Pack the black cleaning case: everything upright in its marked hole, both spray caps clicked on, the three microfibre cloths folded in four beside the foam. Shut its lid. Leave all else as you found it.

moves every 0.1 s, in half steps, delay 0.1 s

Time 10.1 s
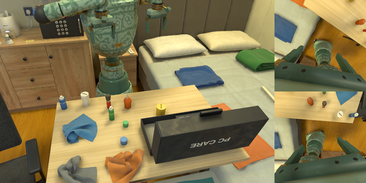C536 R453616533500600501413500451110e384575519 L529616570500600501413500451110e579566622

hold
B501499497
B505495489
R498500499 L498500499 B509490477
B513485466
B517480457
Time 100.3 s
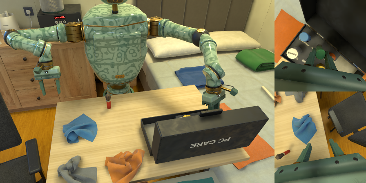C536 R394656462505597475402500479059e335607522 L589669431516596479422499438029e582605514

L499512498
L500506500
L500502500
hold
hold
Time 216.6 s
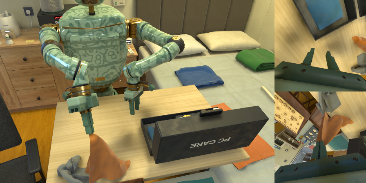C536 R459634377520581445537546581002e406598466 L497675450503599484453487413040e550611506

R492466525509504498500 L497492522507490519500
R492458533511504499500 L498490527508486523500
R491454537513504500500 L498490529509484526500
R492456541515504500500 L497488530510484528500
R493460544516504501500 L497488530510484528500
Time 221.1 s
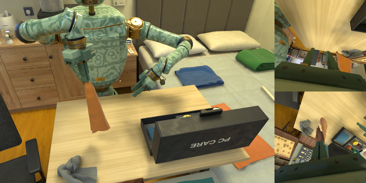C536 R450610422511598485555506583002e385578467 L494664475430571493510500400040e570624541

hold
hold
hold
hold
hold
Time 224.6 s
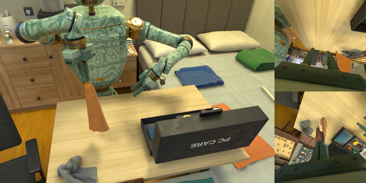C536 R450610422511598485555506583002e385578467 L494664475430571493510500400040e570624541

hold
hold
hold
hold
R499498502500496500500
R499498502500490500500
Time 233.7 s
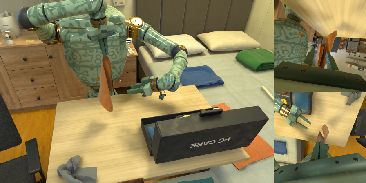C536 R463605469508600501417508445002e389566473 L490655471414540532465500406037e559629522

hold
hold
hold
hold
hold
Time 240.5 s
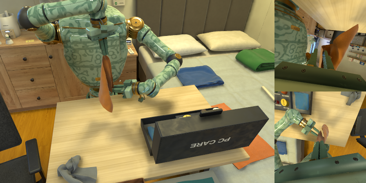C536 R463605469508600501417508445002e388566473 L465661481409524534465500406020e554643523

hold
hold
L499498502500500500481
hold
hold
L500500500
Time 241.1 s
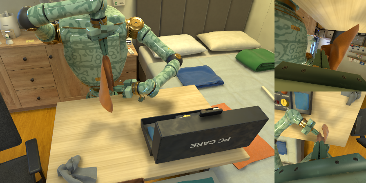C536 R463605469508600501417508445002e388566473 L465661481409524534465500406002e554643523

hold
hold
hold
hold
hold
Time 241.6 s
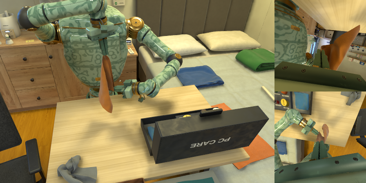C536 R463605469508600501417508445002e388566473 L465661481409524534465501406002e554643523

hold
hold
hold
hold
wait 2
R496500501500502500500 L500498500499498498500
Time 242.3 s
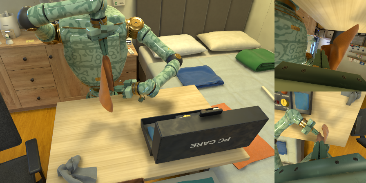C536 R463605469508600501417508445002e388566473 L465661481409524534465501406002e554643523

R492500498500506500500 L502496499498496493500
R487502496502510501500 L507492496497494489500
R481504494502516501500 L511488493495492484500
R477504493502520501500 L512488489493490481500
R473504492502522501500 L514486490494490479500
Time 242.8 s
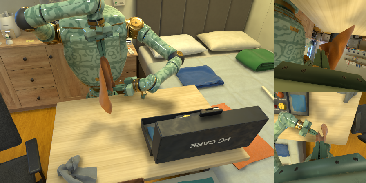C536 R460606467508600501412508453002e386567473 L467659479410534528470501405002e556639524

R471504491502522501500 L516486490494488477500
R472504489502522501500 L516486488495488475500
R472504489502524501500 L516484488494488477500
R472506489502524499500 L516484488492488477500
R473510486502524499500 L517484486495488475500
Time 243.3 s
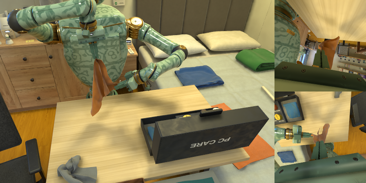C536 R452608464508600501404509474002e379568471 L472656476417554516481501402002e560631525

R474514482502524501500 L515486484497488476500
R475518480502522501500 L516484482497488476500
R475520478502522499500 L517482480497488476500
R476520476502524499500 L517482478497490474500
R476520476502524499500 L517484478499490475500
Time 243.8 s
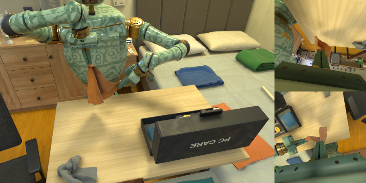C536 R446613458510600502401510496002e371572470 L477651471431572506493501400002e562622522

R478522477502522499500 L517484478499488477500
R478522475502524499500 L517482478497488476500
R478522475502524499500 L517482478499488475500
R480524475502522499500 L515480477499490475500
R483526474502522499500 L514480475499490475500
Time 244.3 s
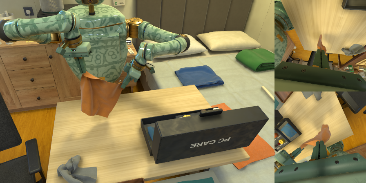C536 R440619451511599502402511519002e365577468 L482647464450586499503501400002e559613517

R487528473502524499500 L513482472501490475500
R490528472502524499500 L513482471501492475500
R490530472502524499500 L512482468502492473500
R489530474502524499500 L510480466502492473500
R489528474502522499500 L509480465502494473500
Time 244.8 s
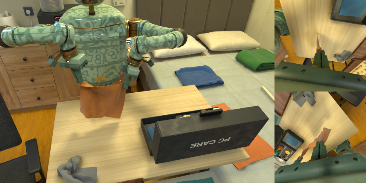C536 R437627443513599503409511540002e363583467 L485642456472596498512501401002e552601509

R491524474502520501500 L509482469501494477500
R494522479502518501500 L509484476502494480500
R496514486500512500500 L507488483500496485500
R496508493500508500500 L503492490498496491500
hold
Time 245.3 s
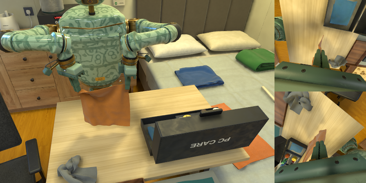C536 R435633437513599502417510554002e362587465 L488638449490600498517500401002e543592503

L500498500
hold
hold
hold
hold
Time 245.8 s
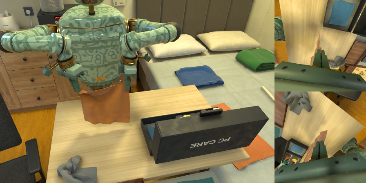C536 R435634437513599502417510555002e362588465 L488638448491600498517500401002e542591502

R500500500
hold
hold
hold
hold
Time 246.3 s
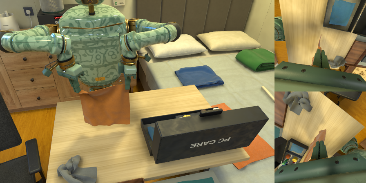C536 R435634437513599502417510555002e362588465 L488638448491600498517500401002e542591502

hold
hold
hold
hold
hold
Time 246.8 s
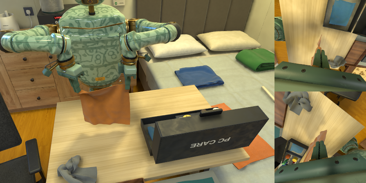C536 R435634437513599502417510555002e362588465 L488638448491600498517500401002e542591502

hold
hold
hold
hold
hold
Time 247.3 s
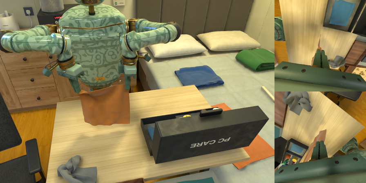C536 R435634437513599502417510555002e362588465 L488638448491600498517500401002e542591502

hold
hold
hold
hold
R500502500502504499500 L500502500
R501508498502508499500 L501508496
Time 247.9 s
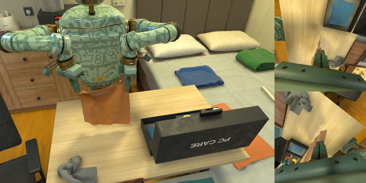C536 R435634437513599502417510555002e362588465 L488638448491600498517500401002e542591502

R500518494502514501500 L502516492
R498526491502520501500e500526494 L503522490
R498532491502524501500e500526494 L501526496
R496534493502526501500e497526495 L499528504
R497534503502520501500e492524498 L498528514
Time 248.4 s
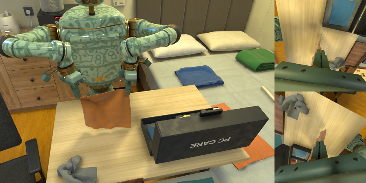C536 R434641435513599503428508569002e362592464 L488644447491600498517500401002e542594501

R496532513502512501500 L497528522
R494532521 L496526526
R494530527500502500500 L495526530
R495528530 L493526531
R495528532 L495526532
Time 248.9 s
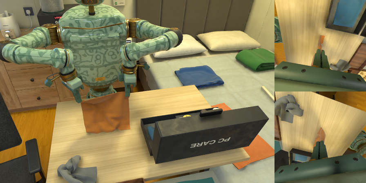C536 R433651440513599502434507575002e358599464 L487652454491600498517500401002e546600503

R494526534 L495524532
R494524534 L495524532
R492526533500498500500 L495522532
R494526534 L494522534
R493524536 L494524534
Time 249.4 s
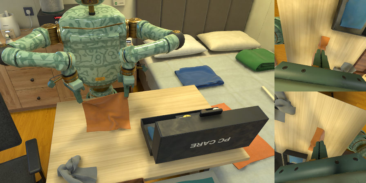C536 R431657448513599502433507574002e354603465 L485659462491600498517500401002e549603505

R494524534502498501500 L495524532
R494524534 L492522533
R492524533500498500500 L494524534
R491524535 L494524534
R493524536 L494522534
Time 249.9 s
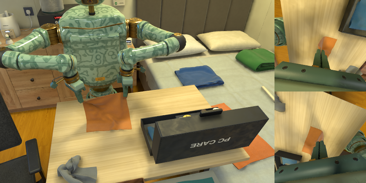C536 R429664458513599503432507573002e351607466 L484665471491600498517500401002e551607507

R493524536500498500500 L494522534
R494524534 L494522534
R493524536500498500500 L493520536
R493522536500498500500 L494520534
R493520536500498500500 L494520534
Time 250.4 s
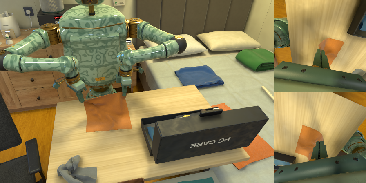C536 R427671467513599503431507572002e348611467 L482672480491600498517500401002e553611509

R493522536500498500500 L494520534
R493522536500498500500 L492520533
R493522538500498500500 L491522535
R493522538500498500500 L493522536
R493522536500498500500 L494520534
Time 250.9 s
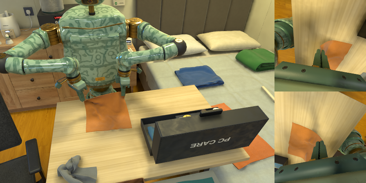C536 R425677477513599503429508570002e347615468 L480678489491600498517500401002e554615510

R493520531500498500500 L495518530
R494516527500498500500 L496516528
R496510520500498500500 L496510520
R498508512 L498506512
hold
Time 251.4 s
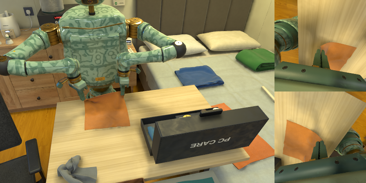C536 R424682484513599503428508569002e346619468 L478682496491600498517500401002e554619511

L499500502
hold
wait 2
R501498498 L501498496
R502498494 L502498492
R502496488 L502496486
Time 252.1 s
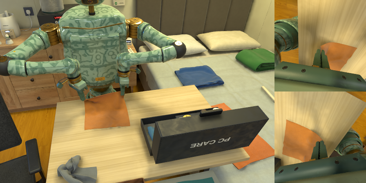C536 R424682484513599503428508569002e346619468 L478682496491600498517500401002e554619511

R504494480498498499500 L504494478
R506494475 L506494473500502500500
R506494473500498500500 L507494471
R504492472500496500500 L507494469
R505494470 L505494468
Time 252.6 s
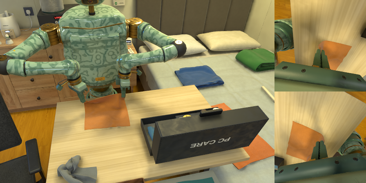C536 R425681477514599503426508567002e347617468 L480681488491600499516500401002e554617511

R505498470500498500500 L505496468
R504500472500498500500 L507498469500502500500
R504504474502498501500 L507502471
R506508473502498501500 L504508472502502501500
R506512473502496501500 L504512472504502501500
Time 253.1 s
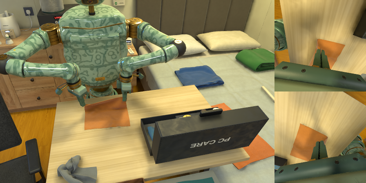C536 R427681470513599504425507566002e348617467 L482681480491600499515501401002e553616510

R504512474 L507512471504502501500
R504512474502498501500 L507510471
R506512475502498501500 L506510473502502499500
R506512475502496501500 L506512473504502499500
R504514474 L507512471
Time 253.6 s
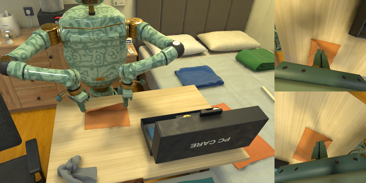C536 R429685462512599507423505564002e351618466 L484684472491599503513505401002e550617508

R503516478502498501500 L506514473504500501500
R504516480 L505516476504500501500
R504520480502500501500 L504520478504500501500
R504522480502500501500 L504522478504500501500
R504520480502500501500 L504522478506500502500
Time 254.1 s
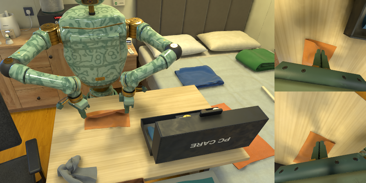C536 R430690456512599509422504563002e354620466 L485689465489599508512509401002e547619505

R504520480502500501500 L504522478506500502500
R504522480502500501500 L504522478504500501500
R501522482502500499500 L504522478504500501500
R501520484502500499500 L501518482504500499500
R502516486502500501500 L500516485504500499500
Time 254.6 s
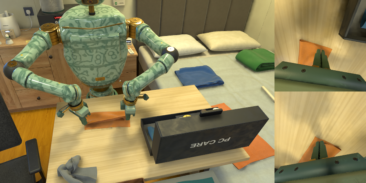C536 R431696450512599512422502563002e357623465 L487696459488598513512514402002e543623502

R501512490 L501512490504500501500
R500506494 L502506494
L501502498
R500500500502500501500
L500500500
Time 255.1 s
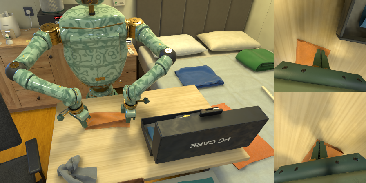C536 R431699448512599512422501563002e359624465 L487698457488598515512516402002e540624500

hold
hold
R499500498 L501500498
R499500496 L502500494
R500500494 L502500494
R500502494500500500514 L500500494500500500514
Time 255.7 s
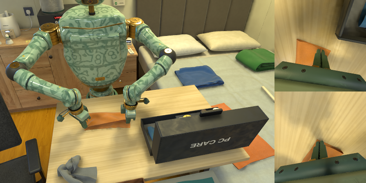C536 R431699448512598513422501563002e360624465 L487698456488598515512516402002e539624500

hold
R500500500 L501500498
L501500498
L501500498
L501498498
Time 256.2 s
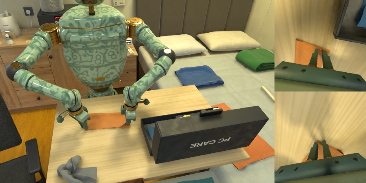C536 R431699447512598513422501563016e360625465 L487698455488598515512517402016e539624500

hold
hold
hold
R500498500 L500500500
R498494499 L501498498
R498490499 L500498494
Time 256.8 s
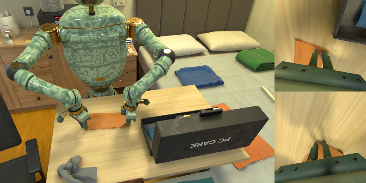C536 R431699447512598513422501563016e360625465 L487698454488598515512516402016e538624500

R497488497498500499503 L500496492500500500503
R495484494498502501500 L501494490
R494478494499504502505 L502490488500500500504
R492470491498506499500 L502486488498500499500
R491466489498508499500 L501482490498502499504
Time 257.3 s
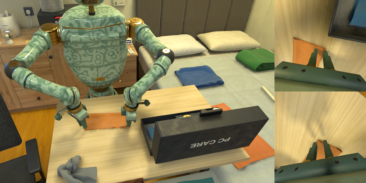C536 R430694445511599512423501564022e359622464 L488697451488598515512517402020e537623498

R491468489498512499500 L500478494498504499500
R492470485496518499503 L500476494496504499504
R491472481496524501500 L497476497494508500500
R492474479496530501500 L494476500494512500507
R492476477494532498500 L491480503496518499500
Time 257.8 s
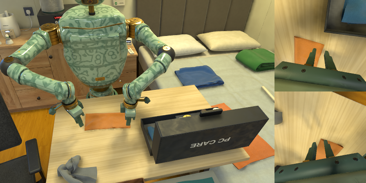C536 R428686440513599507435504576025e355618465 L487691449489599512506513401035e537620498

R493478475494534498500 L488484507496524499506
R492478472496536499500 L484484510494528500500
R492478472496536499503 L484484512494530500506
R491478474494534498500 L484484510494530498500
R493478475494534498500 L483484509494530498507
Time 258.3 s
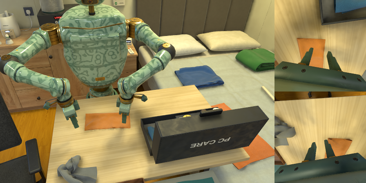C536 R426680433515599497464508593028e353616465 L483687451492599509482508402047e537616497

R493478475494534498500 L482484511494530500500
R491480474494536498500 L482484511494530500506
R491480474497536497500 L482486511494532498500
R494482473497534497503 L480490511496532499500
R497486476495534494500 L480492511496530499500
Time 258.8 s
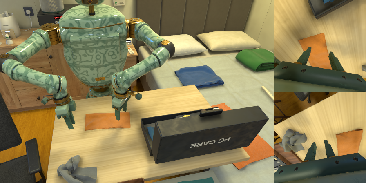C536 R424675425515598488497512599028e352615466 L478683454495600505454503411060e536612496

R503492478496534493500 L480496511496530499505
R506496481497534491500 L480498511498530499500
R508500481497534489503 L478500510498530499503
R508502481499534489503 L478502510498532499500
R508502480497532489500 L478502510498532499500
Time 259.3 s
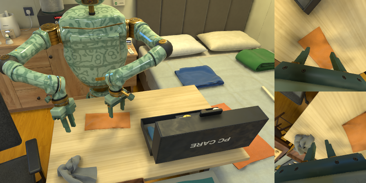C536 R425674419518597481531513594031e352616466 L473682456497600504430501429068e533610494

R510502480497532489500 L478502510498530499500
R510502482497534489500 L480502511498530499505
R508502481497534489500 L480502511498530499500
R508502481497534489500 L478502510498530499500
R508500480497534489500 L478502510498532499500
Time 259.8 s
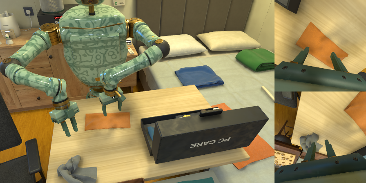C536 R427675414520594473561510579031e354620466 L467683459499600503412500453073e528609492

R508502480498534487500 L478500510498532499505
R508502481498532487500 L478500510498530499500
R506502481497532489500 L478502510498530499500
R505502483497530491500 L481502509498528499500
R505500485498526491500 L483502507498524499500
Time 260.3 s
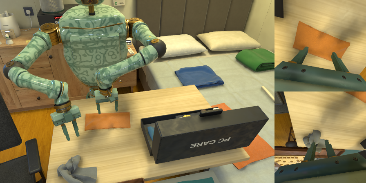C536 R430675408521591464583503556031e357624465 L461684461500600501402500481078e524608490

R505498491498518493500 L488500507498516499500
R503500497499510498500 L493498504500508500503
L497498503500504500500
R500500500500502500500
hold
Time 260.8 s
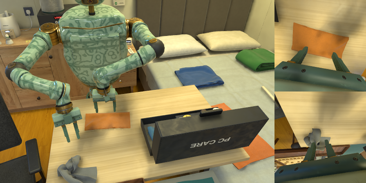C536 R430676406519590461589500545031e359625465 L458684462500600500400500492081e522607490

hold
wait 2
L500504500
L500510500
L502520501
L502528501
